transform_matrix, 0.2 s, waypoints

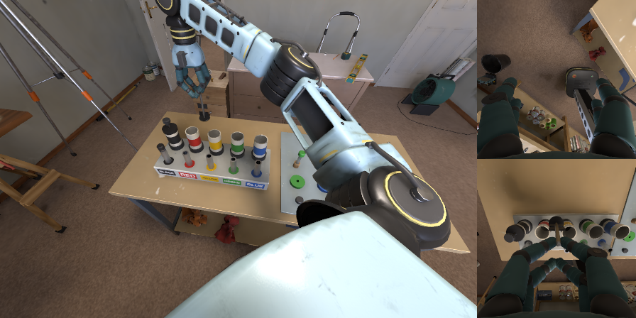R 592 -217 320, -1 -1 -100, -71 -71 1, 1, tips 18 -6 131, 19 11 132, -19 4 130, -19 -6 130. L 442 362 323, 0 0 -100, 0 -100 0, 112, tips 19 66 131, 19 -66 131, -19 -66 131, -19 66 131. Base. Head -35 52. Camera 115 -43 590, 50 -36 -79, -58 -81 0
right matrix: 0.708 -0.706 -0.007 0.592 -0.706 -0.708 -0.006 -0.217 -0.001 0.009 -1.000 0.320; gripper: 0.001; thumb: 0.018 -0.006 0.131; index: 0.019 0.011 0.132; middle: -0.019 0.004 0.130; ring: -0.019 -0.006 0.130
left matrix: 1.000 -0.001 -0.002 0.442 -0.001 -1.000 0.000 0.362 -0.002 0.000 -1.000 0.323; gripper: 0.112; thumb: 0.019 0.066 0.131; index: 0.019 -0.066 0.131; middle: -0.019 -0.066 0.131; ring: -0.019 0.066 0.131
base: 0.000 0.000 0.000
head: -0.619 0.906

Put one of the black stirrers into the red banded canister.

right matrix: 0.709 -0.705 -0.001 0.602 -0.705 -0.709 -0.003 -0.165 0.001 0.003 -1.000 0.306; gripper: 0.000; thumb: 0.018 0.012 0.122; index: 0.019 -0.016 0.116; middle: -0.019 -0.017 0.116; ring: -0.019 0.016 0.117
left matrix: 1.000 0.000 -0.001 0.442 0.000 -1.000 -0.001 0.362 -0.001 0.001 -1.000 0.323
